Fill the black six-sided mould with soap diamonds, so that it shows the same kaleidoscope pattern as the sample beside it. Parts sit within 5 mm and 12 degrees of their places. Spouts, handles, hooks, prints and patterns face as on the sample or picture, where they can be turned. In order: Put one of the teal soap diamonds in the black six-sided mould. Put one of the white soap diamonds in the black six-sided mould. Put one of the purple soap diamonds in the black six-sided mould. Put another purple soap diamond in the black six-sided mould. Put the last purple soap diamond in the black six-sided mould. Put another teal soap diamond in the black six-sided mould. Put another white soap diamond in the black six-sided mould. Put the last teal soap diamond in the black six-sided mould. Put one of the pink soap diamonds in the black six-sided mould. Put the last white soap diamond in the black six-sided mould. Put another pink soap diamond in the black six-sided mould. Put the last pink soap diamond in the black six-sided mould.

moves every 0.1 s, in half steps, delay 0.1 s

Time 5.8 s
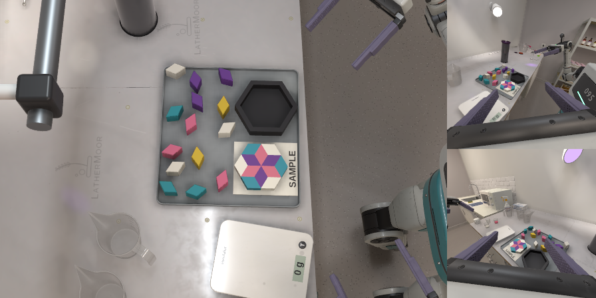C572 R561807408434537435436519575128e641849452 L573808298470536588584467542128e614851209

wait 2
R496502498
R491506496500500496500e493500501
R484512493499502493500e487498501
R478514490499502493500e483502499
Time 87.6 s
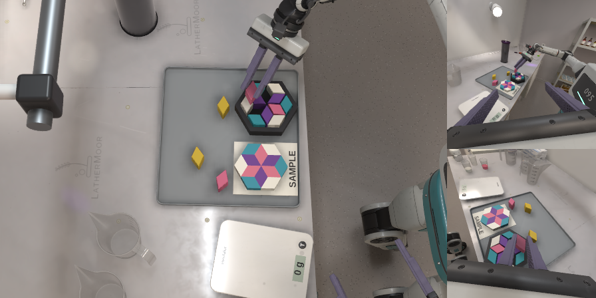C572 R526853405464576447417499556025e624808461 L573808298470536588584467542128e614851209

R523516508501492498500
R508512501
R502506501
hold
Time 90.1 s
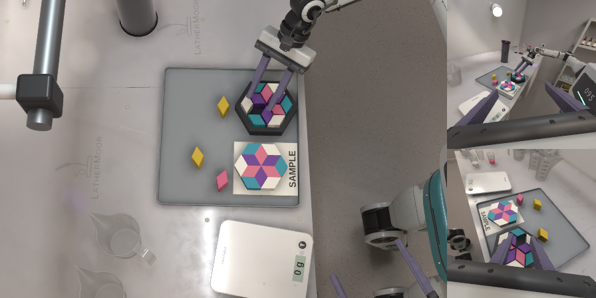C572 R525859394464578449418500558046e618806459 L573808297469536588584467542128e614851209

R455500414500516500500
R455498414500514500500
R457500415501514498500
R457500415501516498500
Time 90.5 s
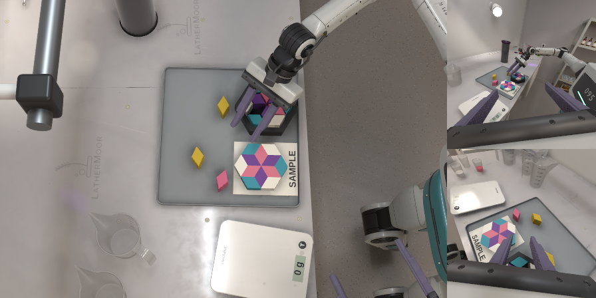C572 R513859373459579455426500568046e602799452 L573808298469536588584467542128e614851209

R457504415500516500500
R456506417500514500500e431468438
R460512427500512500500e438472437
R468514439502512501500e451486447
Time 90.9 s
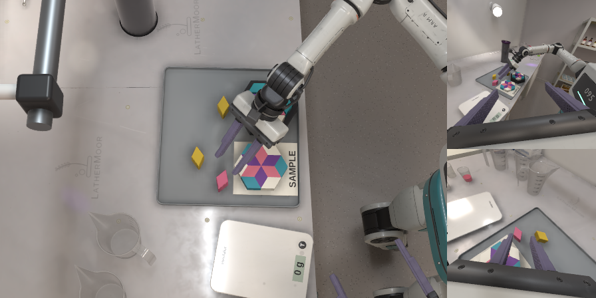C572 R505861357455579459433500574046e586793438 L573809297469536588584467543128e614851209

R483516466e472498470
R494514489
hold
R502504501
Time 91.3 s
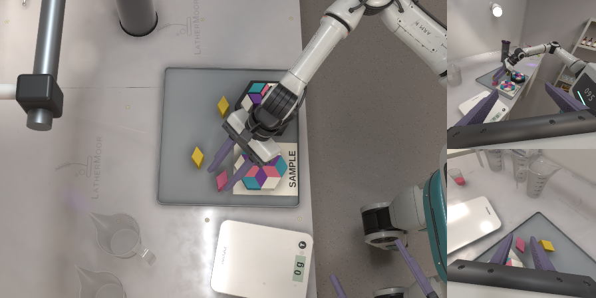C572 R503864353454580461435500576046e582793434 L573808298469536588584467542128e614851209

hold
hold
hold
R500508500
R500516500
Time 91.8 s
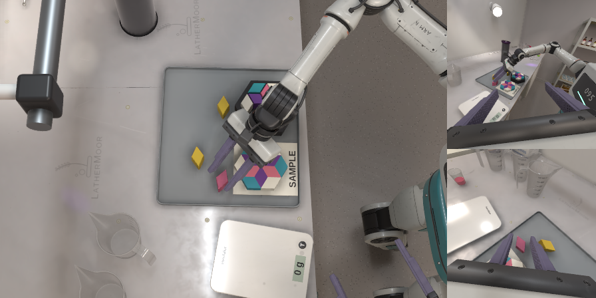C572 R503864353454579461435500576046e582794434 L573808298470536588584467542128e614851209

R500518500500502500500
R500516500
R500510500
hold
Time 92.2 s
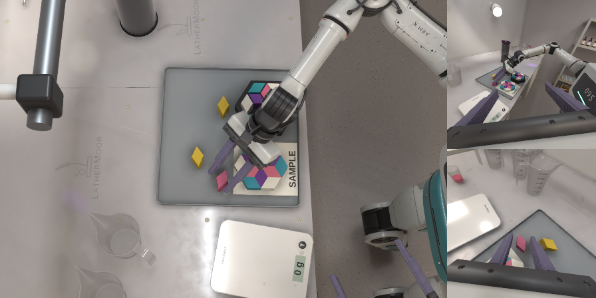C572 R503868353453579461436500577046e582795434 L573808298470536588584467542128e614851209

hold
R500500500500500500475
hold
hold
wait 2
